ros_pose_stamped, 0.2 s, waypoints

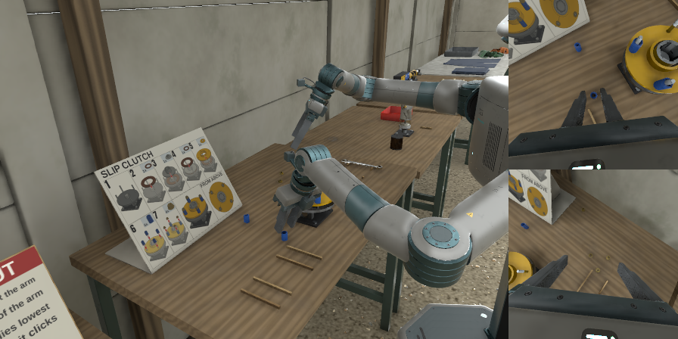R 674 -256 171, 48 -1 -88, -1 -100 0, 122. L 698 150 51, 29 -33 -90, -75 -66 0, 35. Base. Camera 646 1095 628, 13 -91 -39, -99 -11 -5
right_pose: {position: {x: 0.6743, y: -0.2558, z: 0.1712}, orientation: {x: 0.968, y: -0.007, z: 0.249, w: 0.001}}
right_gripper: {position: 0.1224}
left_pose: {position: {x: 0.6982, y: 0.1504, z: 0.0513}, orientation: {x: 0.888, y: -0.399, z: 0.207, w: 0.094}}
left_gripper: {position: 0.0349}
base: {forward: 0.0000, left: 0.0000, turn_left: 0.000}

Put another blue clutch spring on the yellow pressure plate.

right_pose: {position: {x: 0.6743, y: -0.2558, z: 0.1709}, orientation: {x: 0.969, y: -0.007, z: 0.249, w: 0.001}}
left_pose: {position: {x: 0.7011, y: 0.1481, z: 0.0273}, orientation: {x: 0.888, y: -0.398, z: 0.208, w: 0.093}}
base: {forward: 0.0001, left: -0.0002, turn_left: 0.000}
